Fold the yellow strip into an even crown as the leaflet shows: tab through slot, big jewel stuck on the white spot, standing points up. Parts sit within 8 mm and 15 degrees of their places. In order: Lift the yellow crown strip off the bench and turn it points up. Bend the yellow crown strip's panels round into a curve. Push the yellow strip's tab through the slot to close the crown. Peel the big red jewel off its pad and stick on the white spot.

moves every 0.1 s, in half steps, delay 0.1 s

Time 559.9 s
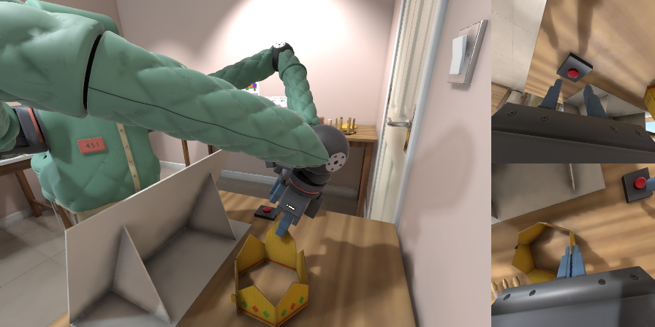C520 R516579353469594517549500587001e420480305 L516588408451587505490500401042e536473514

L482528505
L478534505
L480534504500498500497
L481528503
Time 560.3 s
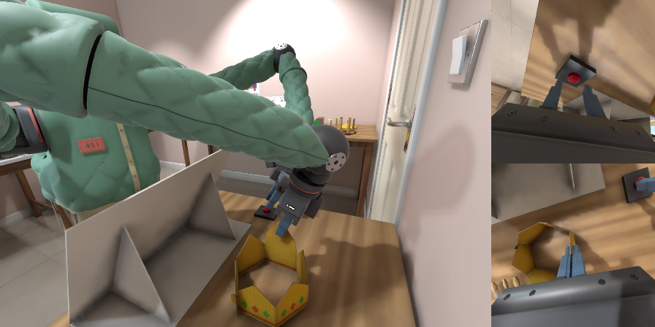C520 R516579353469593517549500587001e420480305 L513595409451587505490500400036e538475511

L486520503
L490510503
L496502500
hold
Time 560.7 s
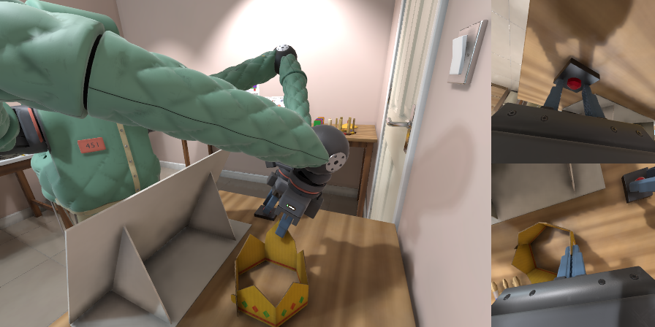C520 R516579353469594517549500587001e420480305 L511598410451587505491500400036e538476510

hold
L496496502500500500497
L496496502500500500496
hold
L497496499500500500497
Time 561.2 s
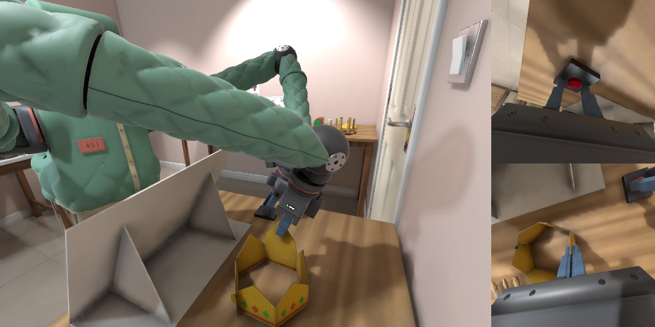C520 R516579353469594517549500587001e420480305 L511598410450587505491500400032e538476510

hold
L497496499500500500497
hold
L498498501500500500497
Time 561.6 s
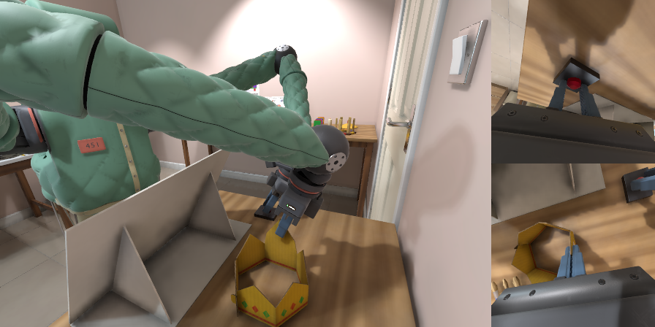C520 R516579353469594517549500587001e420480305 L511598409450587505491500400025e538476510

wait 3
L498498501504500498500
L498496501508500498500
L497496499515500499500
L496494497520500498500
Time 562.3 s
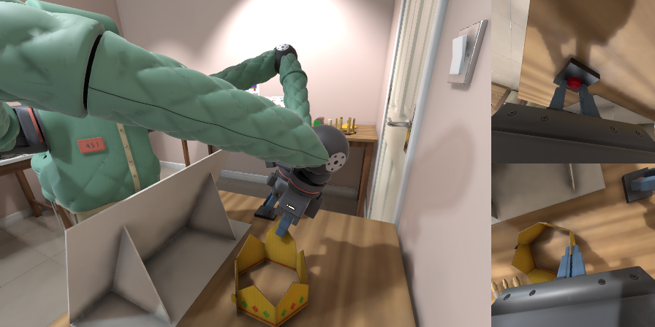C520 R516579353469594517549500587001e420480305 L511598410451587507491503400025e538475508

L496494497521500497500
L497494499521500497500
L497494499521500497500
L497494499521500497500
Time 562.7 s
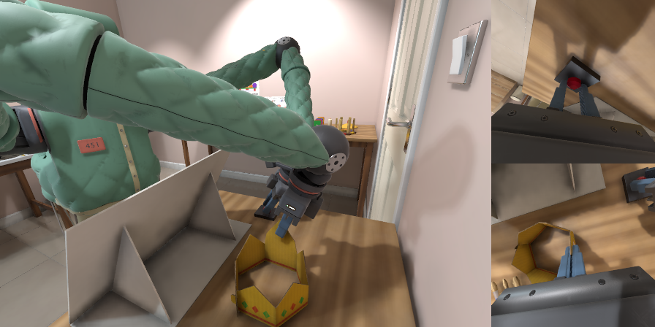C520 R516579353469593517549500587001e420480305 L511598409451585519491517402025e539470497

L499494498519502497500
L499494498517502498500
L497496499511500499500
L496496500506500499500
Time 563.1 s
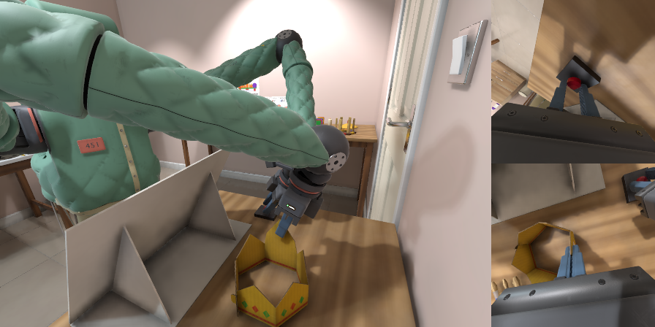C520 R516579353469593517549500587001e420480305 L511597409453583531491530405025e538467487

L498486501
L498472501
L498462501
L496460500
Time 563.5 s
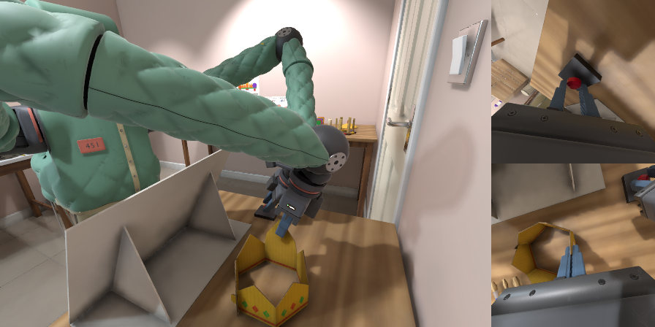C520 R516579353469593517549500587001e420479305 L511594409453582533491533406025e537464487

L496468500
L497478499
hold
hold
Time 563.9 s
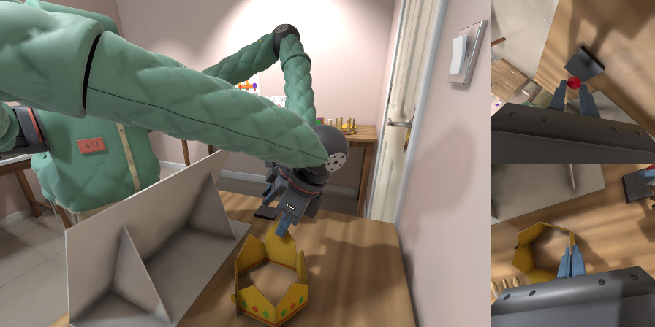C520 R516579353469594517549500587001e420480305 L511589409453582533491533406025e536462488

hold
L498496501
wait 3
L499496498495504498490
L501496497489510497490
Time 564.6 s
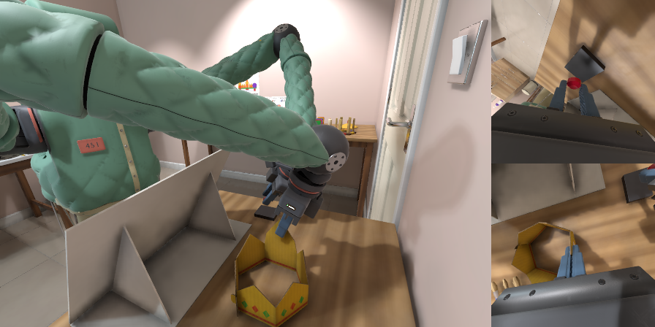C520 R516579353469594517549500587001e420480305 L511589409453582533491533406025e536462489

L505496497481518494490
L508496493476524493500
L510496493473524492500
L510496490473524492500
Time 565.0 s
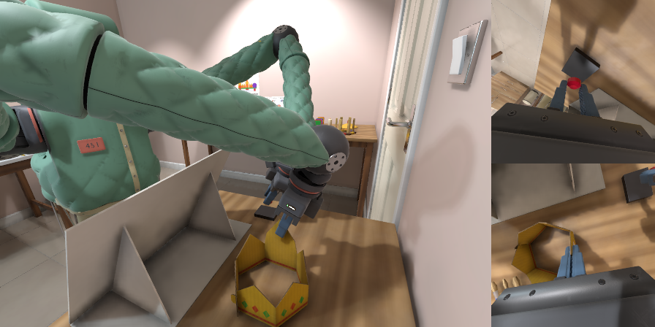C520 R516579353469594517549500587001e420479305 L513589408461588527478520404024e535463495

L511496487472524490500
L512496484471524488500
L511496483470522487500
L513494482471520488500
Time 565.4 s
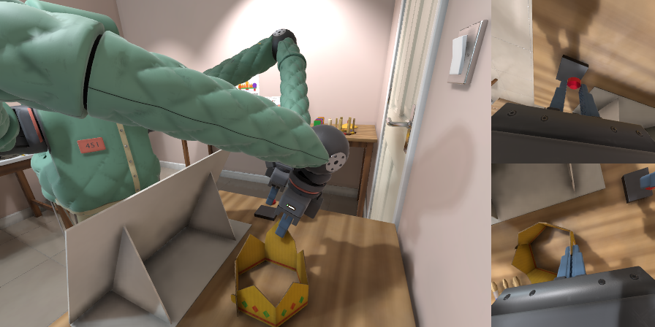C520 R516579353469593517549500587001e420480305 L516588405471595514463502407024e535465503

L511494483472520486500
L512496480471520484500
L513496477471518484500
L513496477471518484500
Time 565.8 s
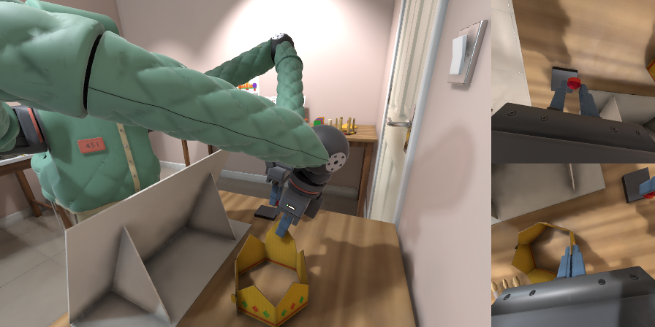C520 R516579353469594517549500587001e420480305 L518588401480598500451490413024e535466509

L514496476472518481500
L512496475471516480500
L511494474472516479500
L512494475472516479500
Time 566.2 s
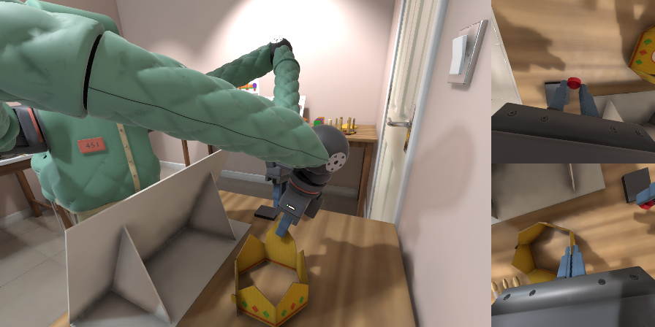C520 R516579353469593517549500587001e420480305 L522588396493597479437479425024e534470517

L513494473474516478500
L512496471473516476500e508528511
L509494470474518478500e509530509
L507496471474520478500
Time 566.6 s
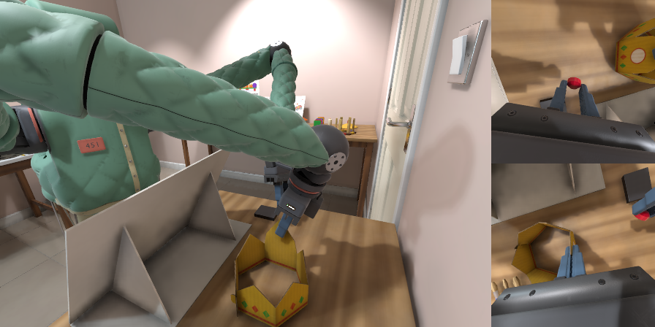C520 R516579353469594517549500587001e420480305 L525587390505592461425477437024e534474521

L507494471476520477500
L506494469476522477500
L505494468479524477500
L503496469480526479500
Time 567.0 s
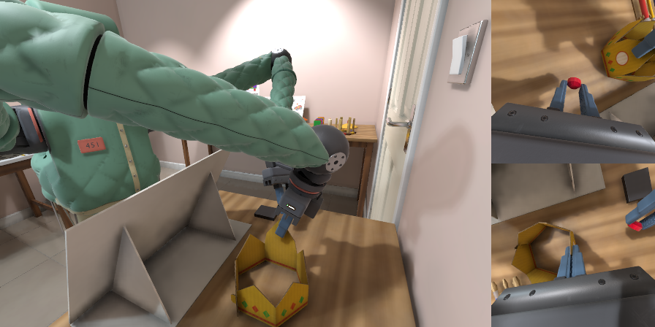C520 R516579353469594517549500587001e420480305 L527587384512583445414481453024e536480523

L501498468481526481500
L498498467482528484500
L496498468483532486500
L494496469483534489500
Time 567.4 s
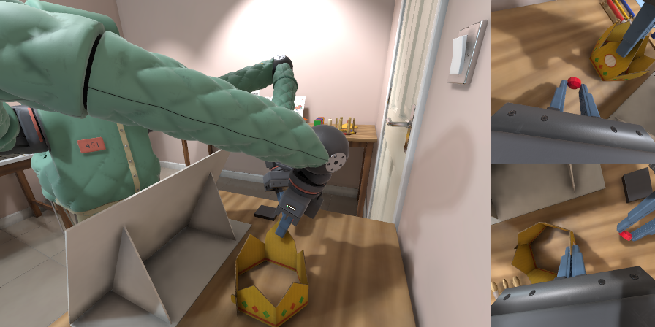C520 R516579353469594517549500587001e420480305 L527587377509574433404488473024e537485523

L491498471484534491500
L490500469485534492500
L488500470486536496500
L486500471487536498500
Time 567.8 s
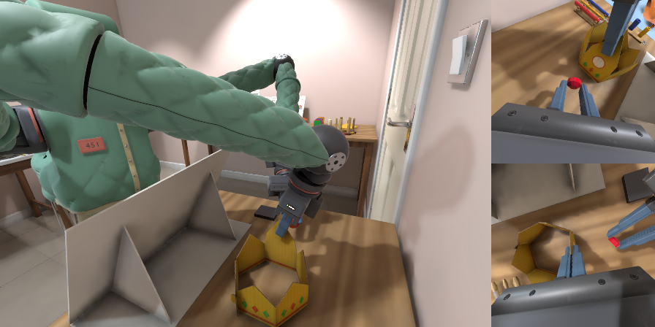C520 R516579353469594517549500587001e420480305 L526587371498566425400492496024e538483519

L483498473488536500500
L482500476488534499500
L483500477488534502500
L481502478487534505500
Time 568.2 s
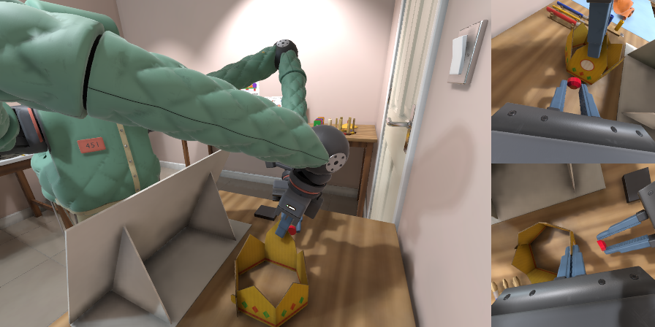C520 R516579353469593517549500587001e420480305 L524588365479559422403494522024e538471504

L481500481488532504500
L482500484490528503500
L487500489493518504500
L490498494495510503500
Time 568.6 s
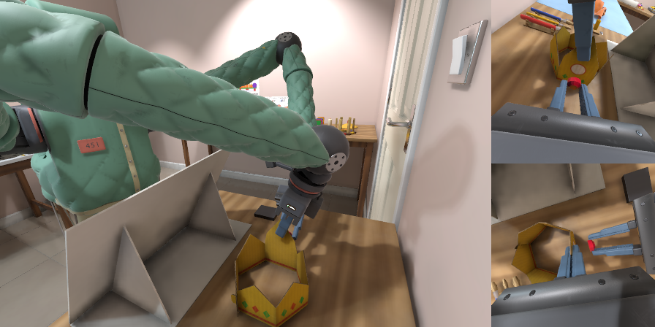C520 R516579353469593517549500587001e420479305 L520589361458551425411494546024e539468489

hold
L497496499500502500500
hold
hold
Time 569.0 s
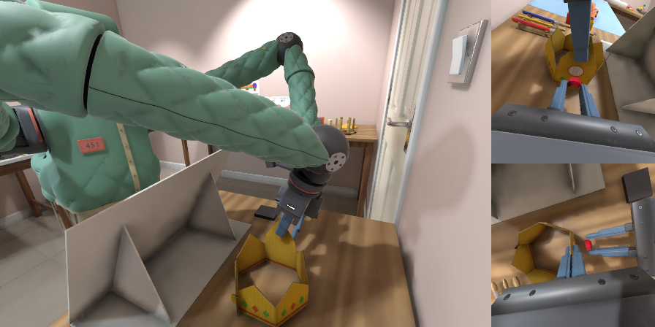C520 R516579353469594517549500587001e420479305 L520589360455550426413494549024e539468488

hold
hold
hold
L494498497
L491498491
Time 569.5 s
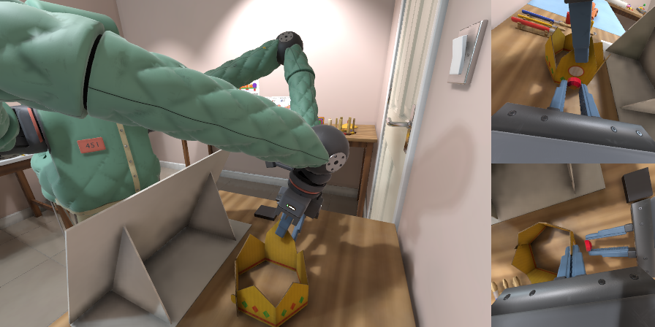C520 R516579353469594517549500587001e420479305 L520589360455550426413493549024e539469488

L488496486
L488496482
L487496480
L487496480
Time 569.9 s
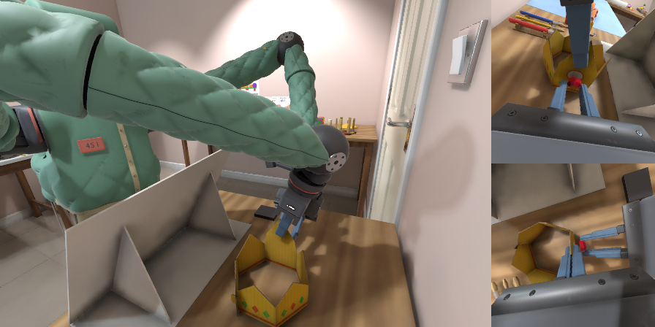C520 R516579353469594517549500587001e420479305 L518589357455550426413493549024e539469486

L489496483
L488496486
L490496490
L491496491
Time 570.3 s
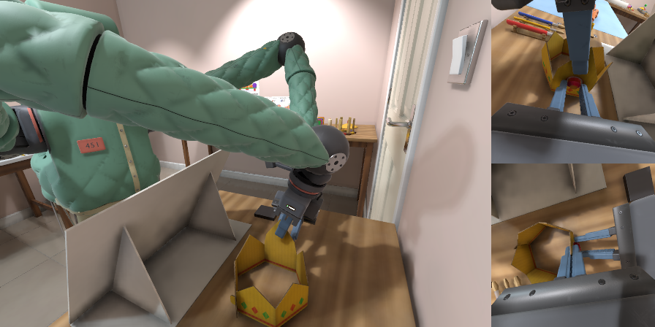C520 R515579352469593517549501587001e420479305 L516589354455550426413493548024e539470484

hold
R501496506503500496500
hold
hold
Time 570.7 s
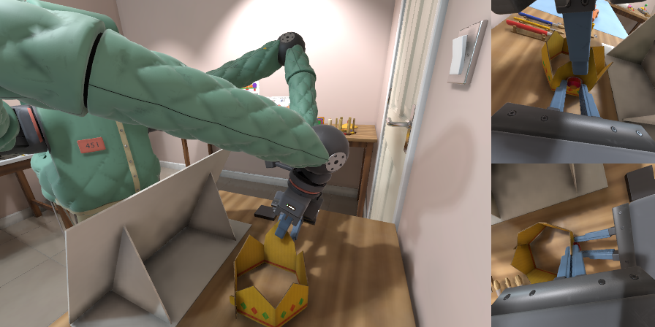C520 R515579352469594516549502587001e420479305 L516589354455550426413494548024e540470483

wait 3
L496496500
R499496507504500498531 L496496502500500500522
L496496502
R499498503
hold
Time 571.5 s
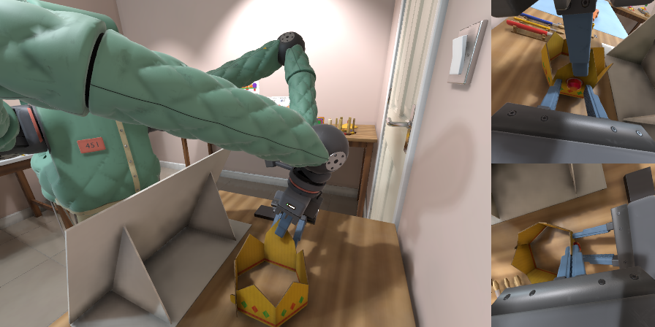C520 R515579353469594516548501588004e421479306 L516589354455550426413493548046e539470483

hold
hold
R498494501 L500496504
R504476498 L506494515
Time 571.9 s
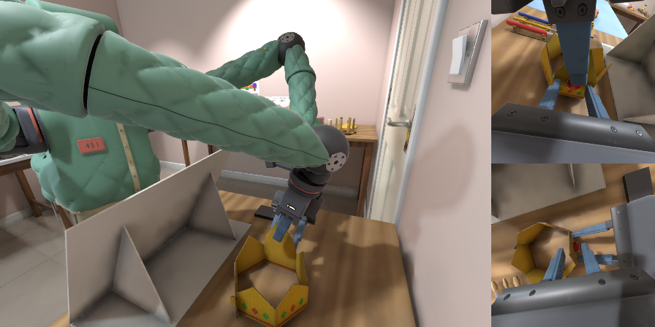C520 R516579353469594517548500587032e420479305 L516589354455550426413493548046e539470483

R511452492 L515488533
R520424487 L527470554
R525406484 L535456570e479458537
R526406486 L533450564e476456531
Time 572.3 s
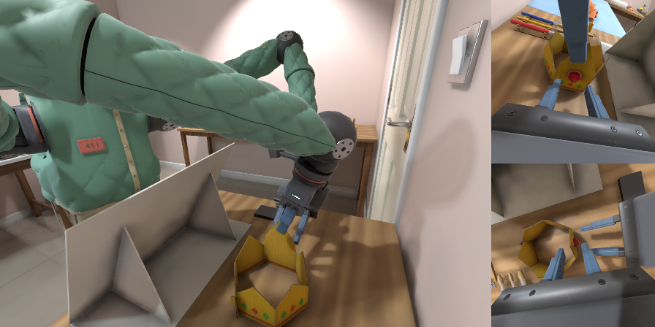C520 R519568351469594517549500587032e420475307 L521585362455550426413493548046e536464492

R520422487 L525456550e481466519
R514446488 L515470528e489480506
R509466491 L508482514e497492495
R503484496 Le502502487
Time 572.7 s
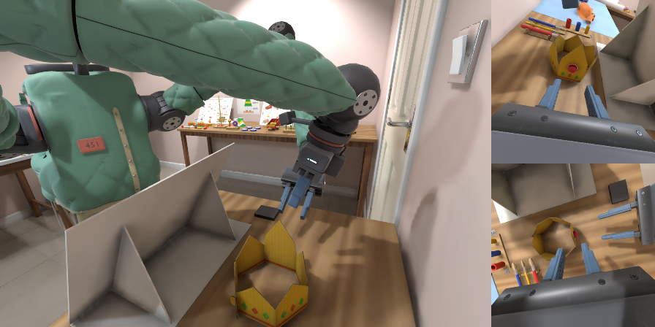C520 R524554348469594517549500587032e420471309 L526578371455550426413494548046e532457497

L498494501
hold
hold
hold
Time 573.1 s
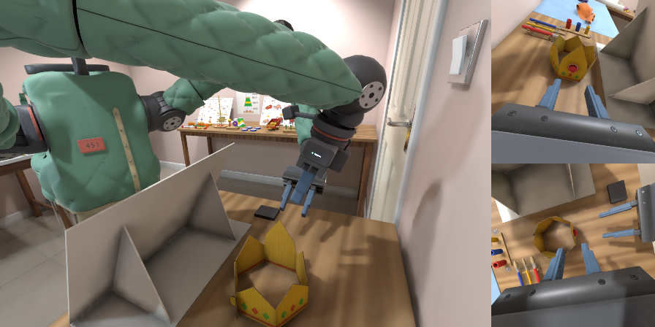C520 R524553348469594517548500587032e420470310 L526578372455550426413493548046e532457498

hold
hold
hold
hold
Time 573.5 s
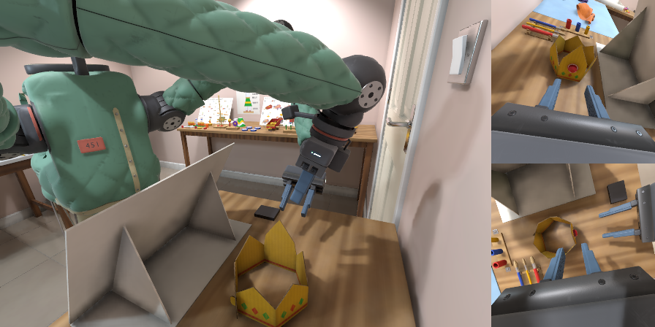C520 R524553348469594517548500587032e420470310 L526578372455550426413493548046e532457498

L498496501
hold
hold
hold
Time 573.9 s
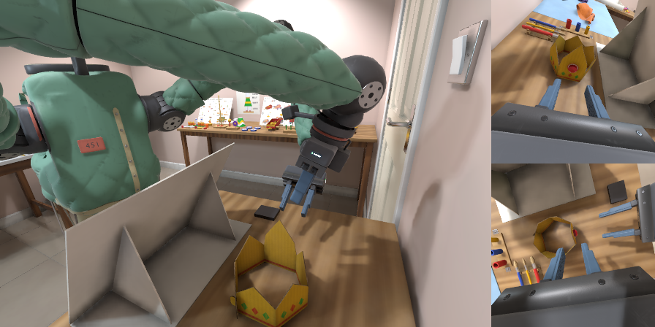C520 R524553348469594517549500587032e420470310 L526578372455550426413493548046e532457498

done
